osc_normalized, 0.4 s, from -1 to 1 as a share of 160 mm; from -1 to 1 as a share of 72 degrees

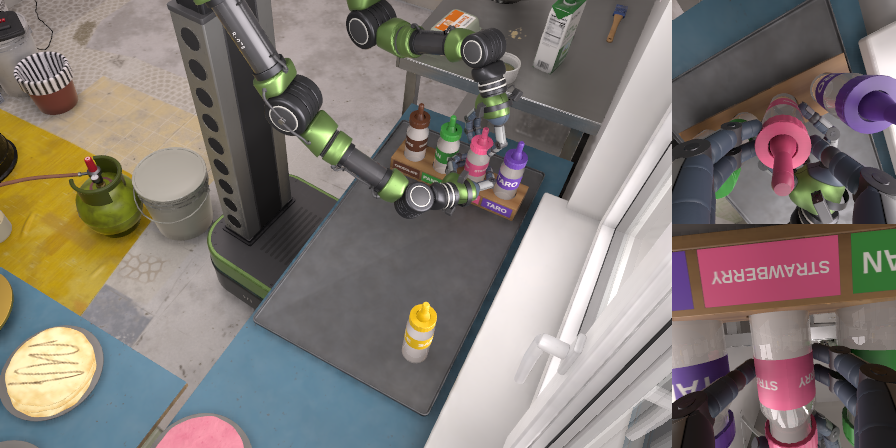R 600 99 100, -8 98 -20, -100 -8 0, 48, tips 0 -33 145, 12 33 147, -12 33 146. L 600 105 174, 1 0 -100, 90 -44 1, 44, tips 0 31 144, 12 -29 146, -12 -30 146. Base. Camera 892 -894 1137, -36 49 -79, 81 59 -1

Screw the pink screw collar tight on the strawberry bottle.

[0.000, 0.000, 0.000, 0.000, 0.000, 0.000, 0.47, 0.000, 0.000, 0.000, 0.000, 0.000, 0.000, 0.000, 0.000, 0.000, 0.002, 0.004, -0.002, 0.005, 0.001, -0.564, 0.54, 0.000, 0.014, 0.011, 0.000, -0.004, 0.006, 0.000, -0.015, 0.009, 0.000, 0.000, 0.000]
